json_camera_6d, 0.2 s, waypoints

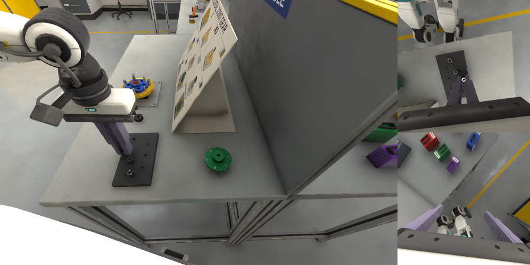R 391 54 160, 0 65 76, 57 63 -53, 128. L -189 40 426, 0 65 76, -100 -1 1, 11. Base. Head 15 49. Camera 386, 0 -65 -76
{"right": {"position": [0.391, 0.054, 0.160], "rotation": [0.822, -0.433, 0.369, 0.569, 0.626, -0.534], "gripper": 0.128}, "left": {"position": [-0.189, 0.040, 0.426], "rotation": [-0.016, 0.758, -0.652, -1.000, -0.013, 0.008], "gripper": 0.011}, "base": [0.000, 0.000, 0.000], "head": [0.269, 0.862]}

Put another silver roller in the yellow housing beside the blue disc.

{"right": {"position": [0.391, 0.054, 0.160], "rotation": [0.822, -0.433, 0.369, 0.569, 0.626, -0.534], "gripper": 0.128}, "left": {"position": [-0.189, 0.026, 0.412], "rotation": [-0.012, 0.759, -0.651, -1.000, -0.010, 0.006], "gripper": 0.000}, "base": [0.000, 0.000, 0.000], "head": [0.269, 0.862]}
